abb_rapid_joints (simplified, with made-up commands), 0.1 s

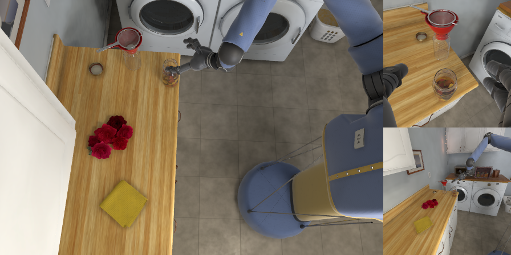R joints 125 47 -146 125 -65 -48 -76, 776 -467 282, 67 -41 -61, -52 -85 1, 130, tips 0 -77 177, 15 75 178, -15 75 178. Torso joints 891. Camera 795 265 1476, -6 -32 -94, -100 -2 8
MoveAbsJ [125.4,46.8,-146.2,125.2,-65.1,-47.6,-76.4], v10, fine, tool0;
g_MoveTo 130.2;
Set_thumb [0.0,-77.2,176.8];
Set_index [15.2,75.5,178.1];
Set_middle [-15.2,75.5,178.1];
Set_torso [890.7];

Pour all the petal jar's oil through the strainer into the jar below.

MoveAbsJ [119.5,52.7,-142.8,124.6,-59.4,-52.7,-86.3], v300, fine, tool0;
g_MoveTo 130.6;
Set_thumb [0.0,-77.4,176.8];
Set_index [15.2,75.9,177.8];
Set_middle [-15.2,75.9,177.8];
Set_torso [892.6];
